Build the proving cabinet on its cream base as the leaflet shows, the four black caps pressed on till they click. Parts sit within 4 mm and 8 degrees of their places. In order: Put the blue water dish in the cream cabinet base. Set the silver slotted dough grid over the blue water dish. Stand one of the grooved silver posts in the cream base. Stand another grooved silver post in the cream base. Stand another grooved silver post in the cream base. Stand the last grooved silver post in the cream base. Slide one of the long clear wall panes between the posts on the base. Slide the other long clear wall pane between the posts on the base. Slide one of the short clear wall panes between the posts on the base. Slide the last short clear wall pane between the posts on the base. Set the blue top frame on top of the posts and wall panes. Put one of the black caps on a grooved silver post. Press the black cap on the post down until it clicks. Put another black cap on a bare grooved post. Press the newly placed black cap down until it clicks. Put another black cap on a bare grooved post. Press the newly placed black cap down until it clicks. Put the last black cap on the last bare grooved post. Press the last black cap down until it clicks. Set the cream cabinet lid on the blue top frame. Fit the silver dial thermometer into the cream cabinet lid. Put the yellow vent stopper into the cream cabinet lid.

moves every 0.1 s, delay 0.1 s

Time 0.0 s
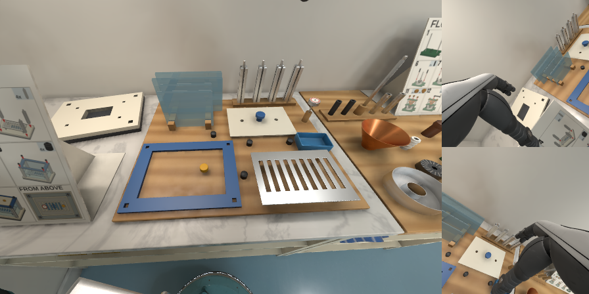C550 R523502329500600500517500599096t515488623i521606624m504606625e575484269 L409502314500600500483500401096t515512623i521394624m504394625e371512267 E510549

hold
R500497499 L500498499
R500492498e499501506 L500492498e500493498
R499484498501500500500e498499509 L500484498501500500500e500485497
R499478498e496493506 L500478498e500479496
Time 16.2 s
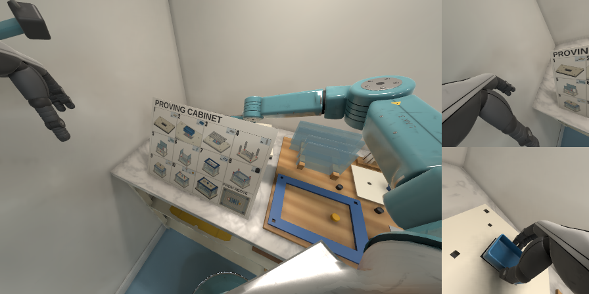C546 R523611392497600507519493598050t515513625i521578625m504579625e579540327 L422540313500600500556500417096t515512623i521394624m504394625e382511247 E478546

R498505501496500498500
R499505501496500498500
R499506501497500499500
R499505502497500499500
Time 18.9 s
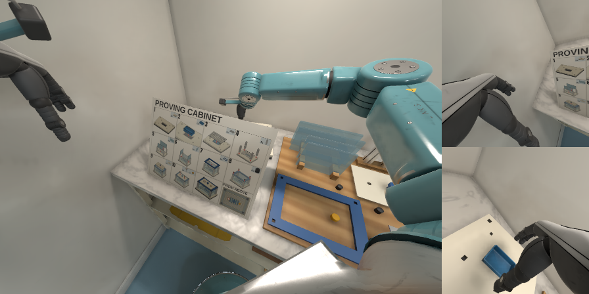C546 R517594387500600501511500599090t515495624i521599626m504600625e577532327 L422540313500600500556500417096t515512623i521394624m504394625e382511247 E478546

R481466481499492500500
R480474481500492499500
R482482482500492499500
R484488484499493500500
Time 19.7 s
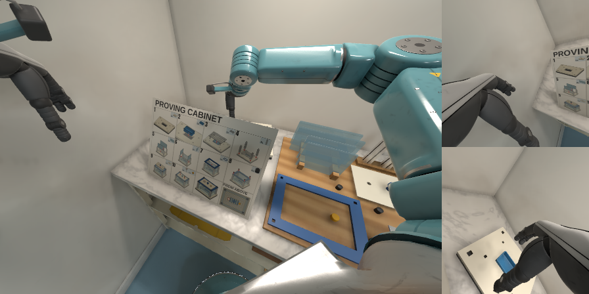C546 R506578375501600500494500600090t515495624i521599626m504599625e576524326 L422540313500600500556500417096t515512623i521394624m504394625e382512247 E478546

hold
hold
B498498497
B493494490
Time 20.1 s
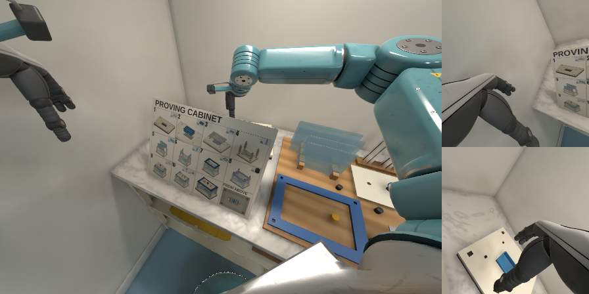C546 R506578375500600500494500600090t515495624i521599626m504599625e577524326 L422540313500600500556500417096t515512623i521394624m504394625e382512247 E478546

B486489480
B478483469
B470477458
B463473449
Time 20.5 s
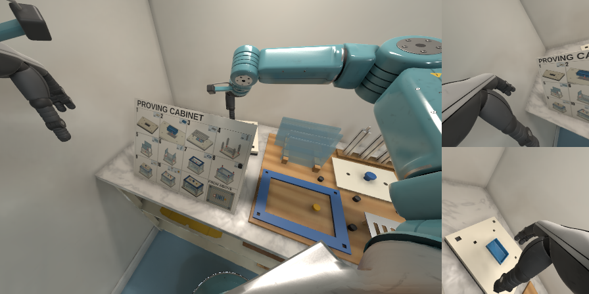C546 R506578375500600500494500600090t515495624i521599626m504599625e573524328 L422540313500600500556500417096t515512623i521394624m504394625e380511245 E478546

B458469442
B454466436
B450464431
B447462428
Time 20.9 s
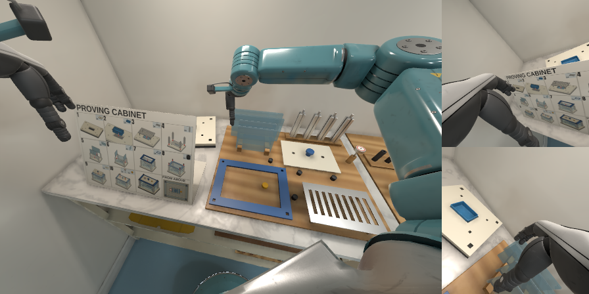C546 R506578375500600500494500600090t515495624i521599626m504599625e571524329 L422540313500600500556500417096t515512623i521394624m504394625e378511245 E478546

B445461426
B445461425
B447462426
B449464430
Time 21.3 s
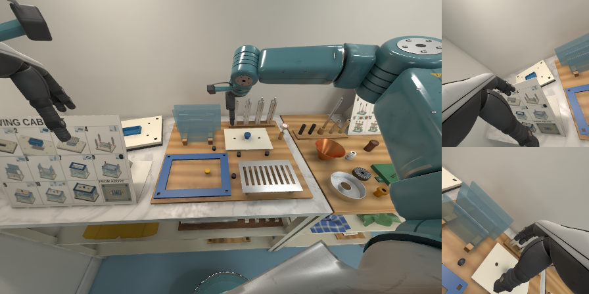C546 R505578375500600500494500600090t515495624i521599626m504599625e570524330 L422540313500600500556500417096t515512623i521394624m504394625e378511245 E478546

B452466434
B457469440
B462472447
B468476456
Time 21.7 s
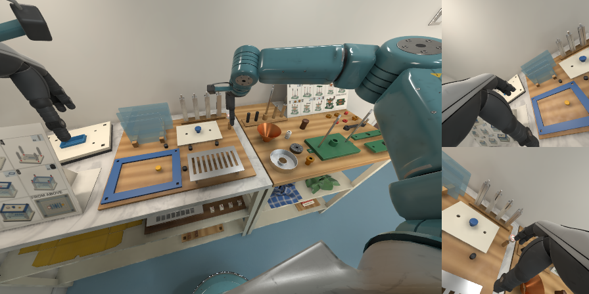C546 R505578375499600500494500600090t515495624i521599626m504599625e572524329 L422540313500600500556500417096t515512623i521394624m504394625e378511246 E478546

R498500500 B476481465
B483487475
B490493486
hold
